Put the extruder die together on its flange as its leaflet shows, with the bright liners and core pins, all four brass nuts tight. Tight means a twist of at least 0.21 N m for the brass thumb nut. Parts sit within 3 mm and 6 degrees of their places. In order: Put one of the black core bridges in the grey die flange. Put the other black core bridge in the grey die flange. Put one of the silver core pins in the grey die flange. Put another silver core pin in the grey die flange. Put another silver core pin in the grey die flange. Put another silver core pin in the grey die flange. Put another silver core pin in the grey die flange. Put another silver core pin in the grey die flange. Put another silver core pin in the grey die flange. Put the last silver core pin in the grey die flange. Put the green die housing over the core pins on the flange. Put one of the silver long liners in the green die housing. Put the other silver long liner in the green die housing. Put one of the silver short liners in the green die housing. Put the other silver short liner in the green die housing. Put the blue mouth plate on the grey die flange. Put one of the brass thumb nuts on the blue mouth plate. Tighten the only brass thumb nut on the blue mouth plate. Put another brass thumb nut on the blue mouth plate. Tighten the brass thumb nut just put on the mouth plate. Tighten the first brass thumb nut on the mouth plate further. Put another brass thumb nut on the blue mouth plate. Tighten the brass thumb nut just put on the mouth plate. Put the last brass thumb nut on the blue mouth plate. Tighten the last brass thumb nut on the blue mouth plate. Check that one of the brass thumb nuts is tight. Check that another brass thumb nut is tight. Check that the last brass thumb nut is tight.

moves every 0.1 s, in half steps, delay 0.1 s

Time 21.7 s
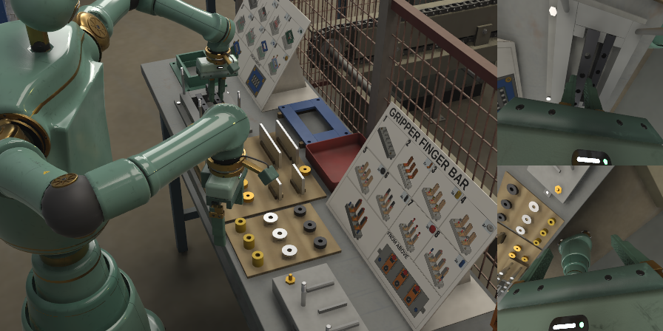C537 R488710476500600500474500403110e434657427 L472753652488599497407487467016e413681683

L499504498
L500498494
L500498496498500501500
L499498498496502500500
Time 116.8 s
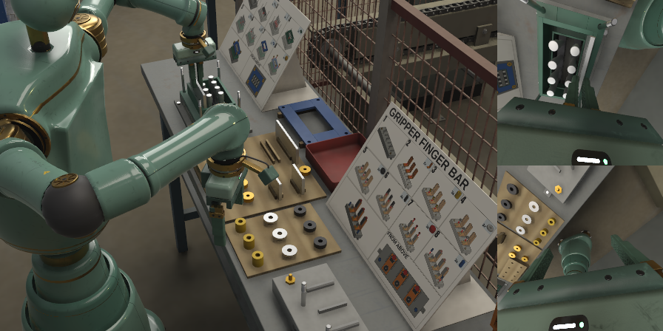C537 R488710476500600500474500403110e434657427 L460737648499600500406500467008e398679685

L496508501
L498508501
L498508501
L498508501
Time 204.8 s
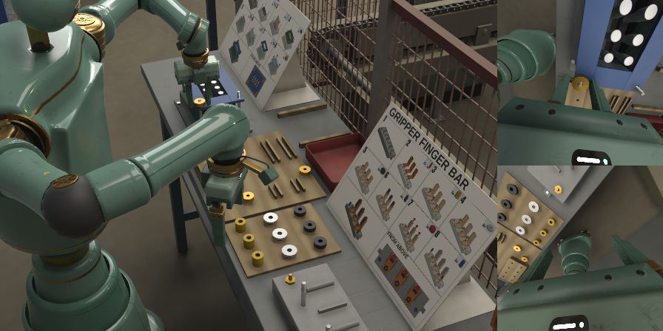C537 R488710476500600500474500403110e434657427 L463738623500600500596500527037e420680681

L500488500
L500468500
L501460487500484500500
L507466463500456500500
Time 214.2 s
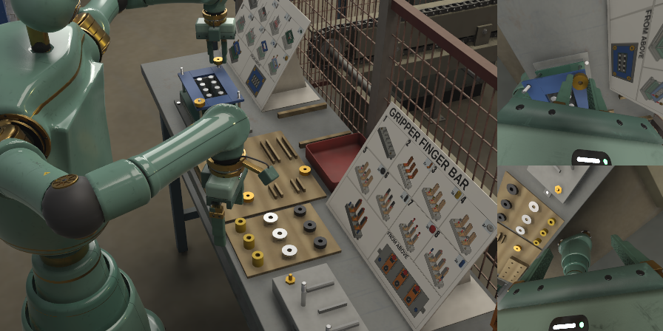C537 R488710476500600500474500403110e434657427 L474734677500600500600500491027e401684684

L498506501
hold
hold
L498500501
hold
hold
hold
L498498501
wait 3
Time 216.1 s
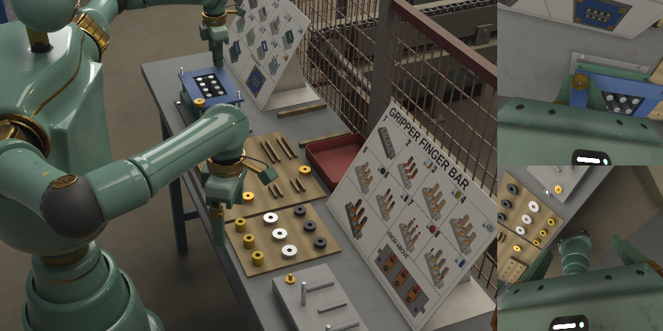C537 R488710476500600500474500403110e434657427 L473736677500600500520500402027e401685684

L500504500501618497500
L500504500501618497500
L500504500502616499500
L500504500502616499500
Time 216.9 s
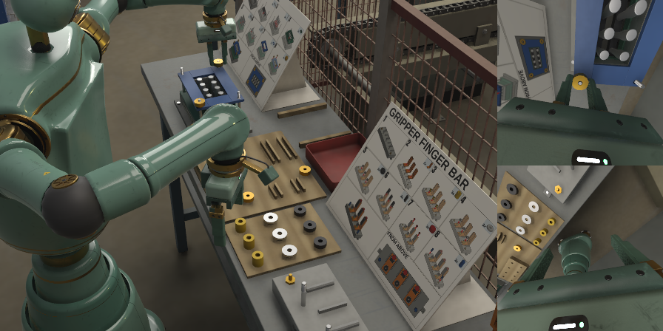C537 R488710476500600500474500403110e434657427 L474736678500600500400500494027e401685684

L499504498502616499500
L499504498501618497500
L497504499502616499500
L497504499502616499500
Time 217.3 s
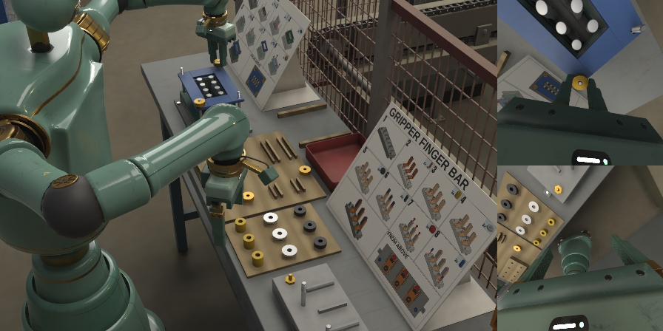C537 R488710476500600500474500403110e434657427 L474736678500600500429500571027e401685684

L497504499500616500500
L497504499500602500515
L497504499500522500510
L498500501500438500500
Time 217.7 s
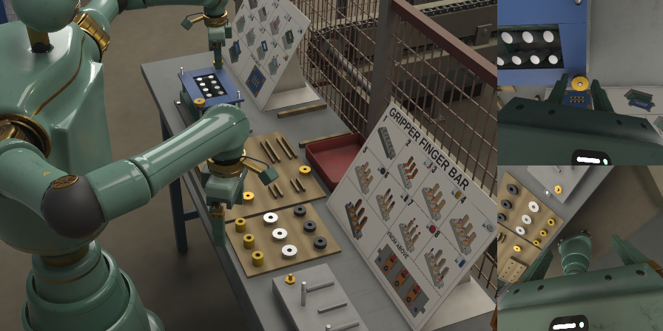C537 R488710476500600500474500403110e434657427 L473737677500600500495500600042e401685684

L500498500498394501500e502500499
L500498500498384501500
L500498500500386500500
L499500498500386500500
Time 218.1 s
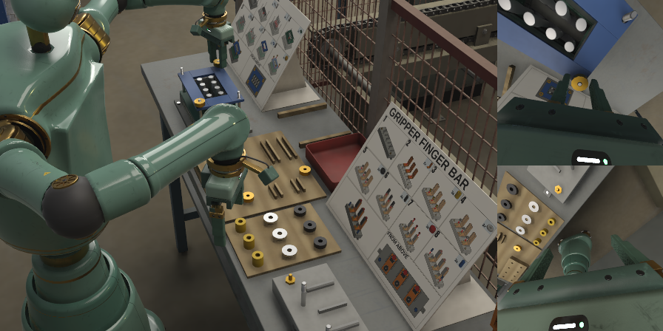C537 R488710476500600500474500403110e434657427 L473737678500600500436500577037e401685684

L499500498498386501500
L498498501498386501500e499502498
L498498501498384501500
L500498500498384501500
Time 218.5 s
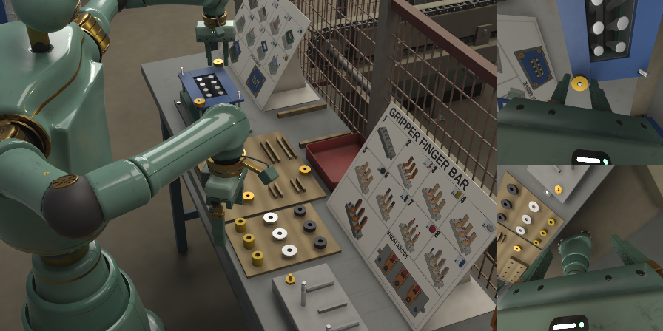C537 R488710476500600500474500403110e434657427 L473736678500600500400500492037e401684684

L500500500498386501500
L500500500498384501500
L498500501498386501500e497502499
L498498501498386501500
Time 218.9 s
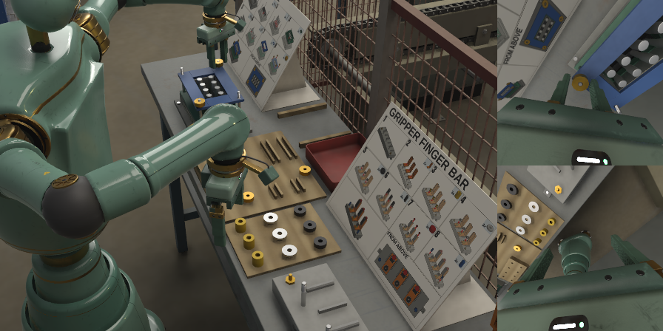C537 R488710476500600500474500403110e434657427 L474737678500600500439500421037e401682684

L500498500498384501500
L499498498498384501500
L499498498498386501500
L498500501498384501500e499500498
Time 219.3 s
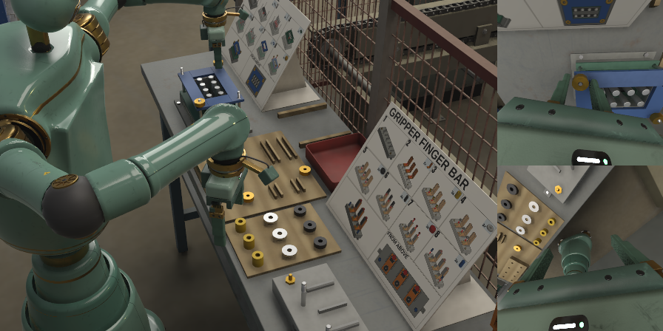C537 R488710476500600500474500403110e434657427 L474736677500600500519500402037e401682684

L498500501498384501500
L500498500498386501500
L499498498498386501500
L500498500500394500500e499502498
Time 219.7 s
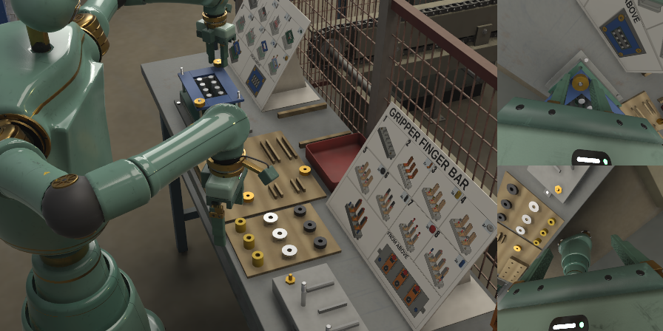C537 R488710476500600500474500403110e434657427 L474736677500600500586500449037e401681685

L498500501500432500500
L498500501500474500500
hold
hold
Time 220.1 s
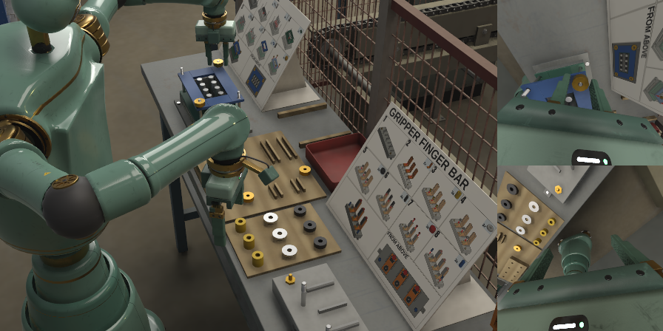C537 R488710476500600500474500403110e434657427 L473736678500600500599500488037e401682685

L500498500500548500483
L500500500500596500500
L500500500502614499500
L498500501502614499500e499506498
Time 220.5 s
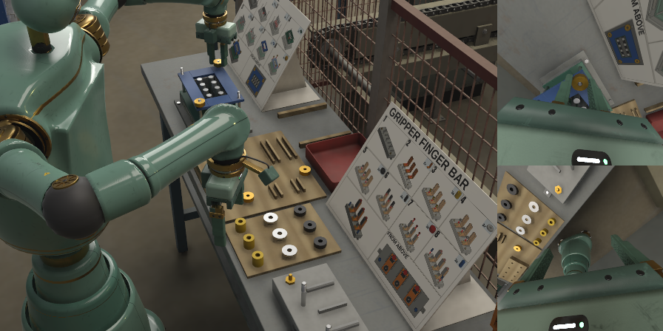C537 R488710476500600500474500403110e434657427 L474736677500600500585500447029e401681685

L498500501502616499500
L498500501502616499500
L498500501502616499500
Re502500499 L498500501502616499500e500506500
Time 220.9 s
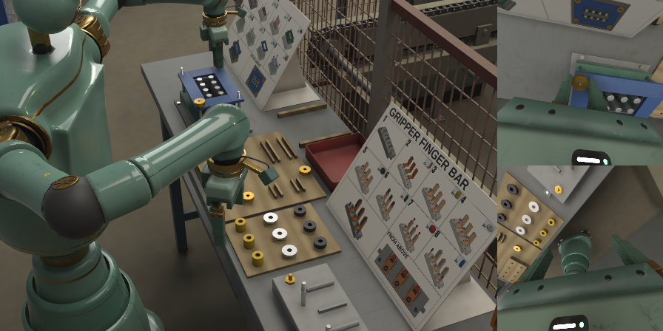C537 R488710476500600500474500403110e434658427 L474736677500600500517500401029e401682684

L498500501502616499500
L498500501504614499500
L498500501504614499500
L498500501504616499500e499506498
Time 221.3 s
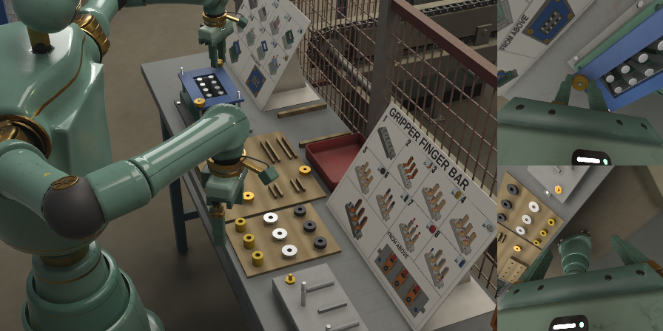C537 R488710476500600500474500403110e434658427 L474736677500600500437500422029e401683684

L498500501504616499500
L498500501504614499500
L498500501502616499500
Re502500499 L498500501501614497500e497508499
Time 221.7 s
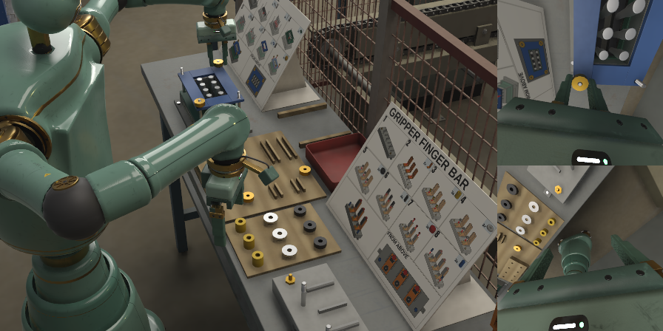C537 R488710476500600500474500403110e434658427 L474736677500600500400500495029e401683684

L498500501501616497500
L498500501501614497500
L498500501501614497500e497508499
L498500501501614497500
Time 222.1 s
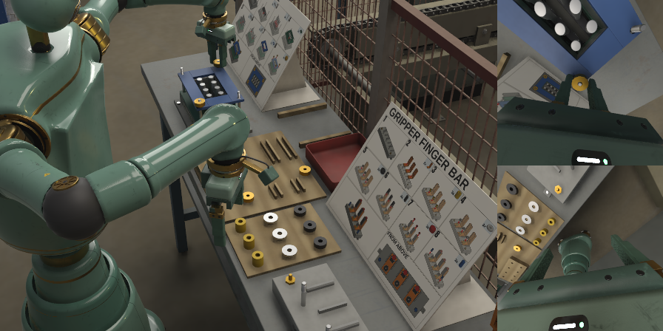C537 R488710476500600500474500403110e434658427 L474736677500600500430500572029e401684684

L498500501501614497500
L500500500502600499514
L500500500502522499508e499508498
L500500500500436500500
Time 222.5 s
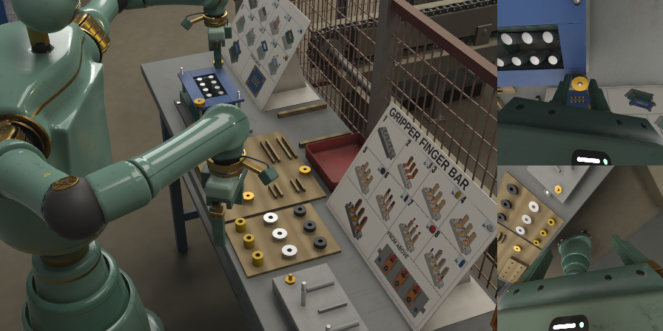C537 R488710476500600500474500403110e434658427 L473737677500600500496500600042e401684684

L500498500497394499500
L497500499498386501500
L500498500498384501500
L500498500498386501500e502498499
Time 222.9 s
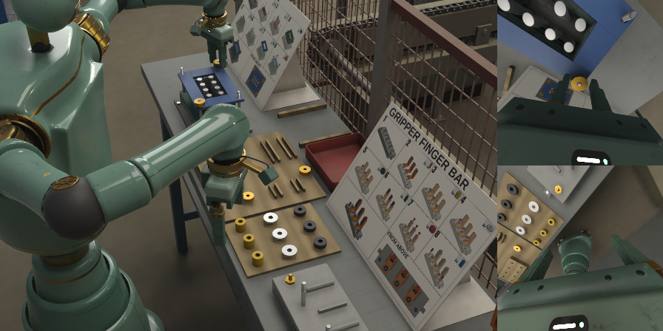C537 R488710476500600500474500403110e434658427 L473737677500600500429500571037e401684684

L500498500498384501500
L498500501498386501500
L498500501498386501500
L499498498498384501500e502498499
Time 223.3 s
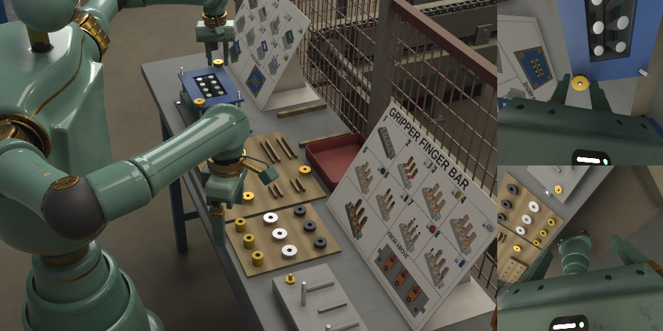C537 R488710476500600500474500403110e434658427 L473737678500600500400500493037e401683684

L499498498498384501500
L500500500498384501500
L498500501499386503500e502498499
L500498500499384503500
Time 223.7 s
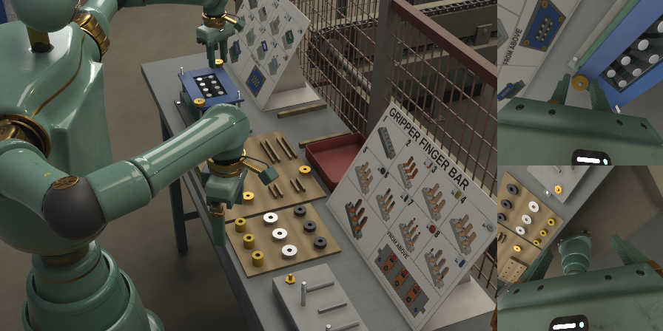C537 R488710476500600500474500403110e434658427 L473737678500600500439500421037e401683684

L500498500498386501500
L498500501498384501500
L498500501498384501500e497500499
L500498500498386501500
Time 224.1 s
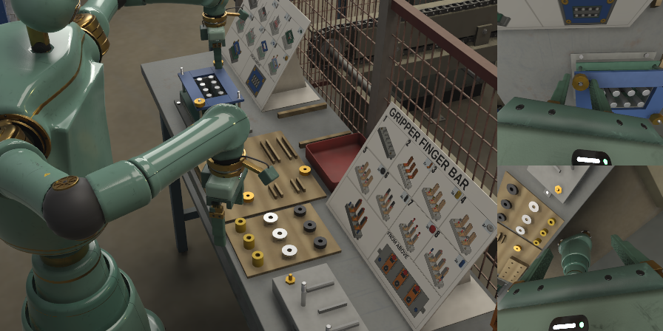C537 R488710476500600500474500403110e434658427 L473737678500600500519500402037e401682684

L500498500500384500500
L499500498500386500500
L499500498498386501500e497502499
L498498501498392501500
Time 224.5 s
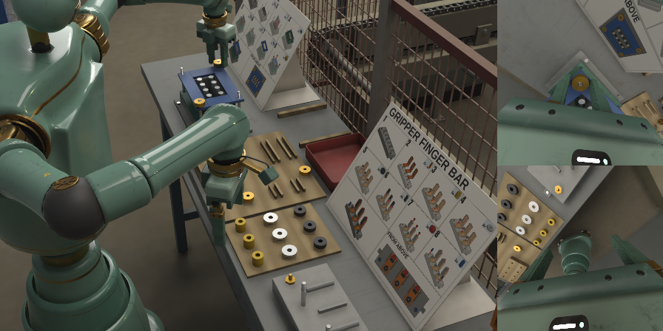C537 R488710476500600500474500403110e434658427 L474737677500600501580500440037e401681685

L498498501498432501500
L500498500500474500500
hold
L500500500
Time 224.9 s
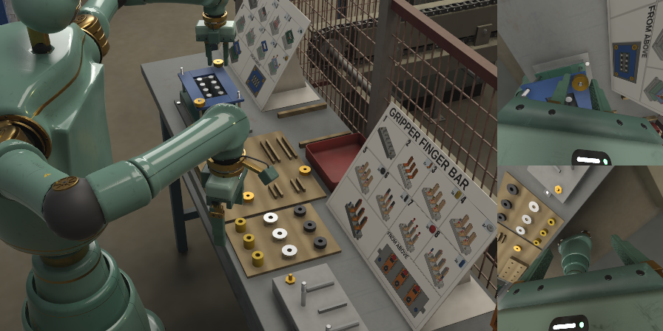C537 R488710476500600500474500403110e434658427 L474737677500600500599500488037e401681685

L498500501499508498483
L498500501499548498500
L498498501502590499500
L497500499502612499500
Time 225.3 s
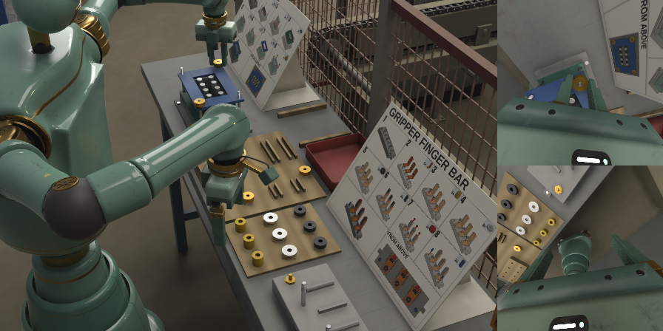C537 R488710476500600500474500403110e434658427 L474737678500600500594499466027e401681685

Re502500499 L497500499502616499500e500508500
L497500499502614499500
L497500499502614499504
L497500499502616499500
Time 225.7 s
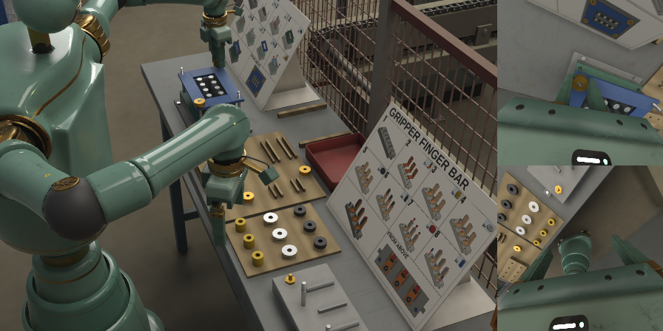C537 R488710476500600500474500403110e434658427 L474737677500600500537499407027e401682684

L496500500502616499500
Re502500499 L496500501504616499500e500508500
Re498492501 L496500501504614499500
L496500501504614499500
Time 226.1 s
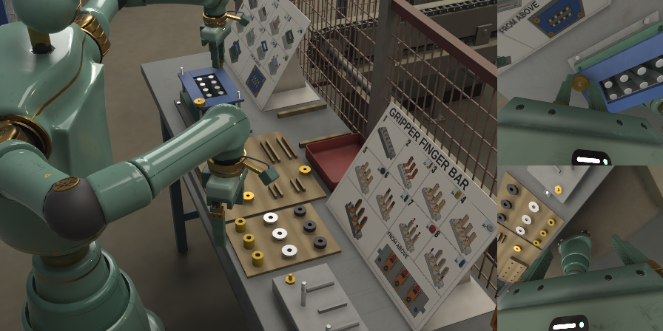C537 R488711476500600500474500403110e434658427 L474737677500600499455499411027e401683684

L496500501504614499500e501506497
L496500501504614499500
L498500501504616499500
L499500503504614499500
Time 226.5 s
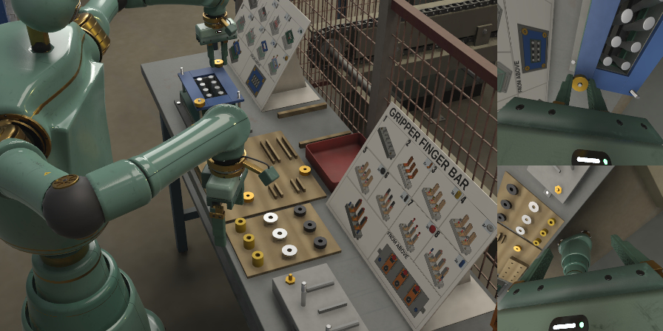C537 R488710476500600500474500403110e434657427 L474737677500600499403500475027e401683684

L499500503502614499500e499508498
L499500503502616499500
L499500503503616497500
L499500503503616497500
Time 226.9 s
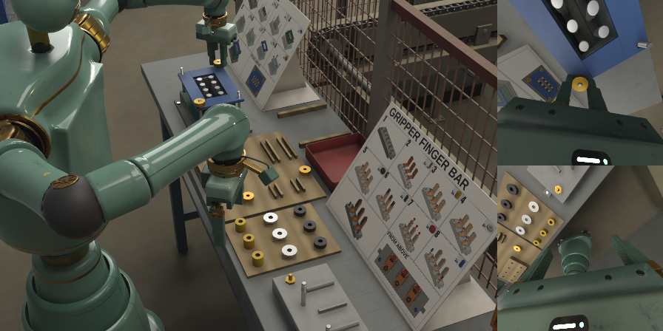C537 R488710476500600500474500403110e434657427 L473737677499600500416500555027e401684684

L499500503501618497500e497508499
L501500502502616499500
L501500502502600499514
L500500500501522497510
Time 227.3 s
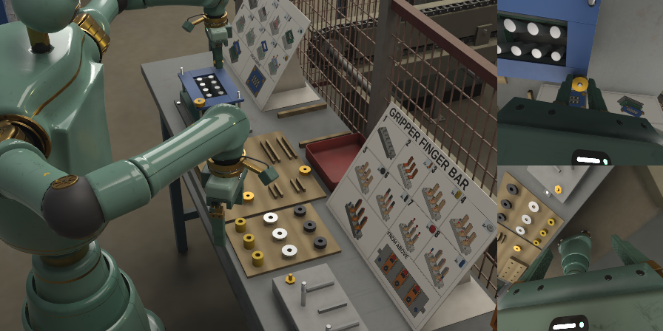C537 R488710476500600500474500403110e434657427 L473737677500600500486500599027e401685684

L500500500500438500500
L500498500500392500500e499504498
L500498500500384500500
L500498500498384501500
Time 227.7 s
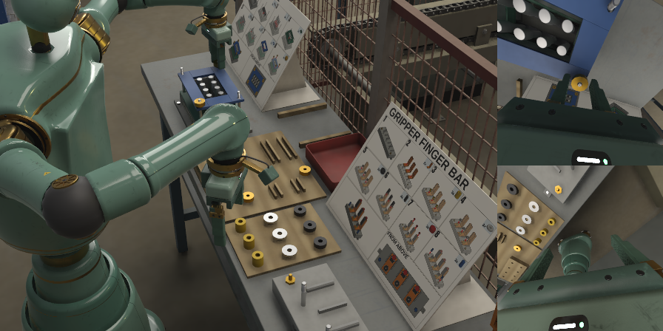C537 R488710476500600500474500403110e434657427 L474737678500600500445500584037e401685684

L497500499498384501500
L500500500498386501500
L500500500498386501500
L500498500498384501500e499504498
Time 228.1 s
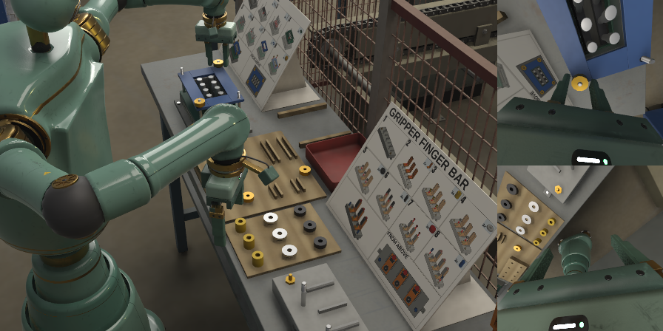C537 R488710476500600500474500403110e434657427 L474737678500600500401500514037e401684684

L497498499498386501500
L497498499498386501500
L498500501498384501500
L500500500498386501500
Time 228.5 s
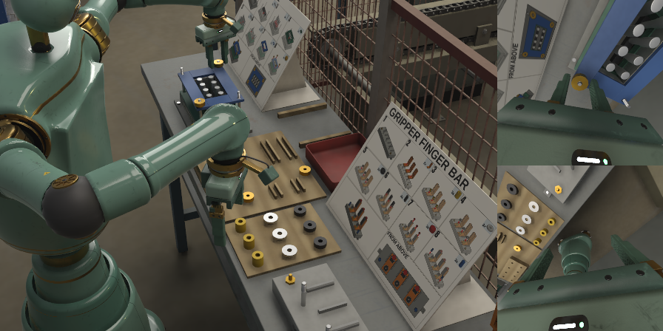C537 R488710476500600500474500403110e434657427 L473737677500600500424500435037e401684684

L500500500498384501500
L500498500498386501500e501502497
L500498500498386501500
L500498500498384501500
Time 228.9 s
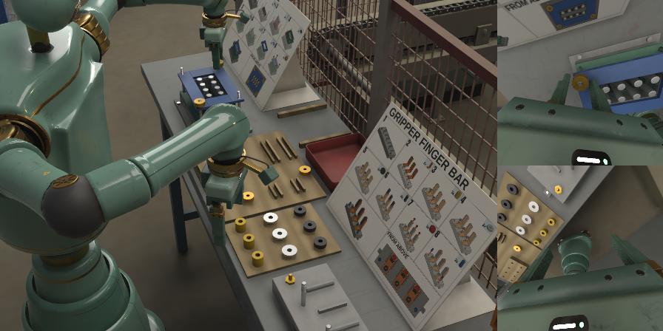C537 R488710476500600500474500403110e434657427 L474737678500600500497500400037e401683684

L497500499498384501500
L497500499498384501500
L498500501498384501500e501502497
L500498500498384501500
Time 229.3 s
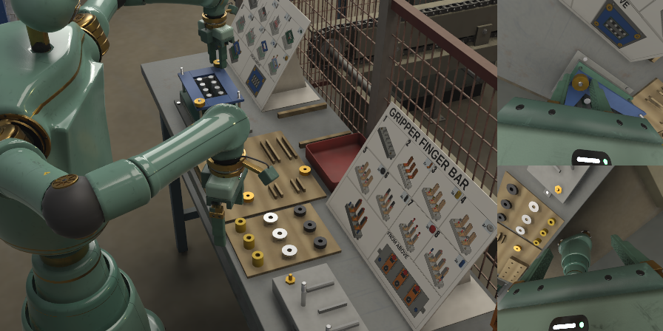C537 R488710476500600500474500403110e434657427 L473737677500600500574500432037e401682685

L500498500498394501500
L498500501498432501500
L498500501500474500500
hold
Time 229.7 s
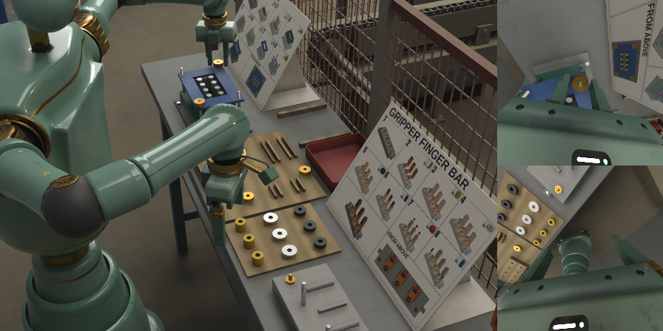C537 R488710476500600500474500403110e434657427 L473737678500600500599500487037e401681685

hold
L499498498500548500483
L499498498502594499500
L498500501502614499500e499506498
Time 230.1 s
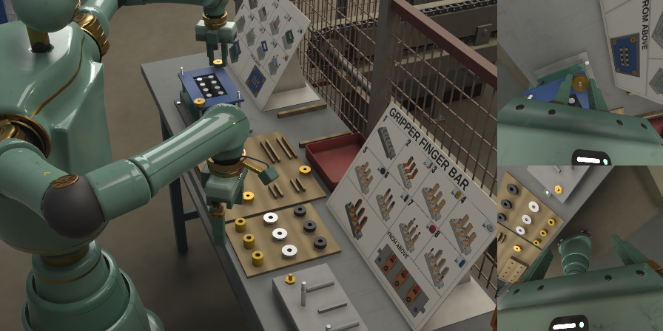C537 R488710476500600500474500403110e434657427 L474737677500600500594500466029e401681685

L498500501502616499500
L498500501502616499500
L498500501502616499500
L498500501502616499500e501506497
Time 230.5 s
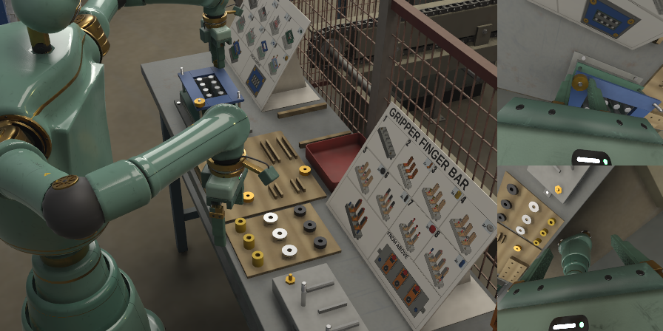C537 R488710476500600500474500403110e434658427 L474737677500600500537500407029e401682684

L498500501502616499500
L498500501502614499500
L498500501504614499500
Re502500499 L498500501504616499500e500506500
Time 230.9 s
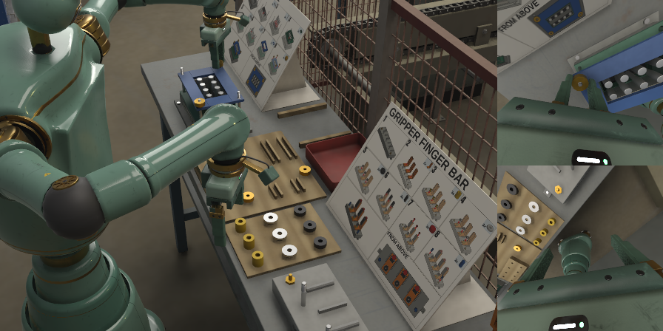C537 R488710476500600500474500403110e434658427 L474737677500600499454499411029e401683684

L498500501504614499500
L498500501504616499500
L498500501504616499500
L498500501502616499500e499508498
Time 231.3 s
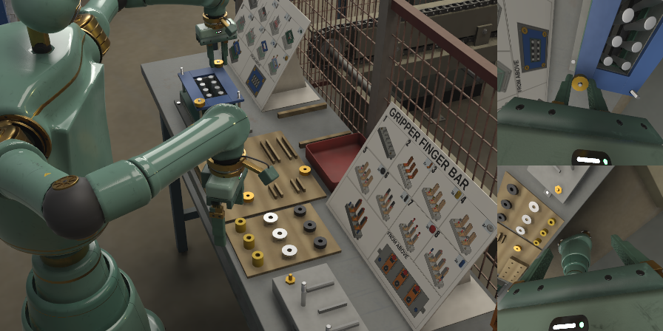C537 R488710476500600500474500403110e434658427 L474737677500600500403500475029e401683684

L498500501501616497500
L498500501501616497500
L498500501501616497500
L498500501501614497500
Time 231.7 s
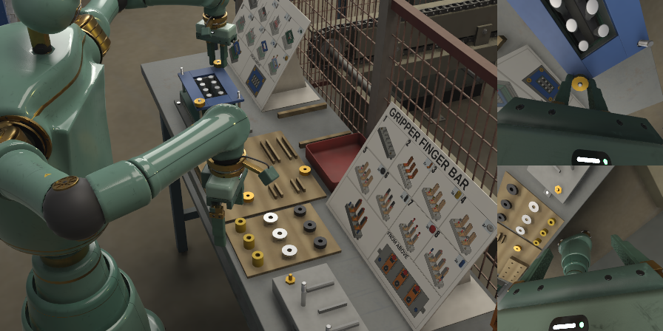C537 R488710476500600500474500403110e434658427 L474737677500600500417500557029e401684684

Re502500499 L498500501502614499500e499510498
L498500501502614499500
L500500500502600499514
L498500501500520500508
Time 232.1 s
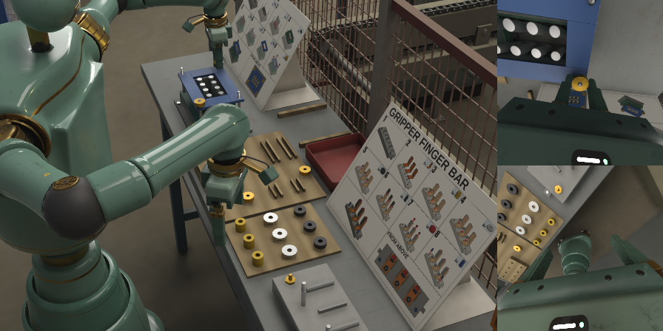C537 R488710476500600500474500403110e434658427 L473737677500600500486500599029e401685684

L500500500500436500500
L500498500500394500500e502500499
L499498498498384501500
L500498500498384501500
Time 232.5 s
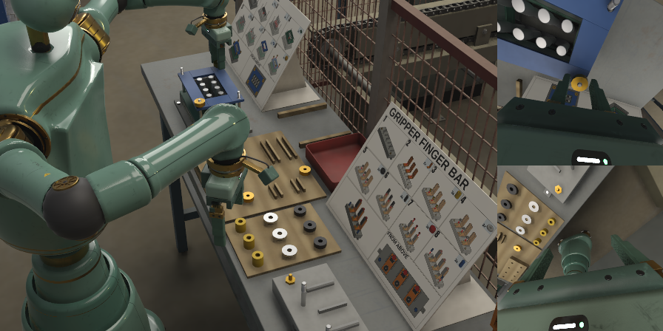C537 R488710476500600500474500403110e434658427 L474737678500600500445500584037e401685684

L498500501498384501500
L500500500500386500500
L497498499498384501500e499504498
L499498498498386501500
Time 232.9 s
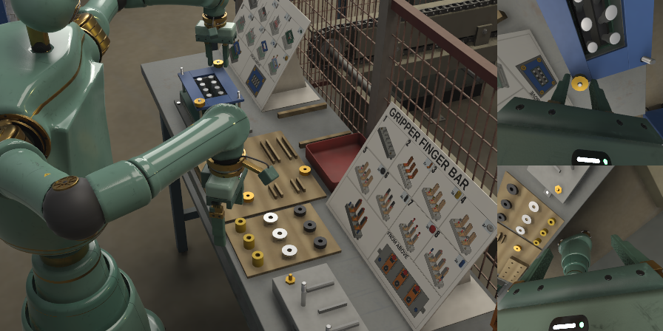C537 R488710476500600500474500403110e434658427 L474737678500600500401500514037e401683684

L500500500498386501500
L500500500498384501500
L498498501498386501500
L498498501498386501500
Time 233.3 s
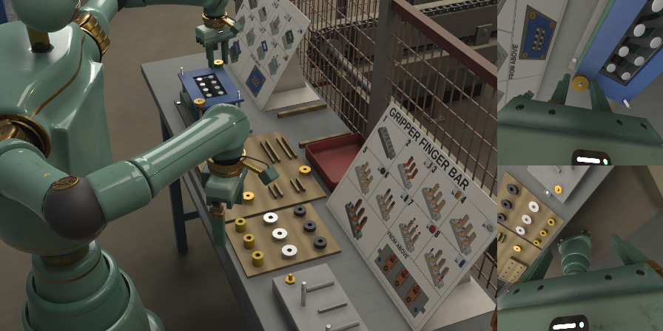C537 R488710476500600500474500403110e434658427 L474737677500600500424500435037e401683684

L500500500498384501500e501502497
L500500500498382501500
L500498500498386501500
L497500499498384501500
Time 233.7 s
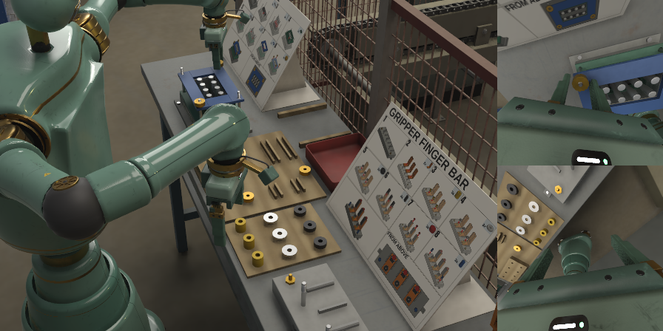C537 R488710476500600500474500403110e434658427 L474737678500600500498500400037e401683684

L497498499498384501500
L498498501498384501500e499502498
L500500500498386501500
L500500500498386501500
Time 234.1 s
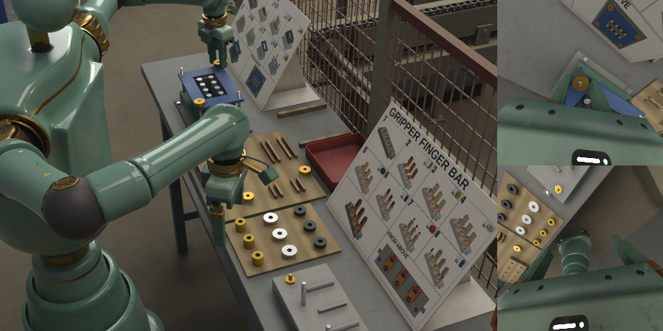C537 R488710476500600500474500403110e434658427 L473737677500600500566500425037e401682684

L500498500498392501500
L500498500500432500500
L498500501500474500500
hold
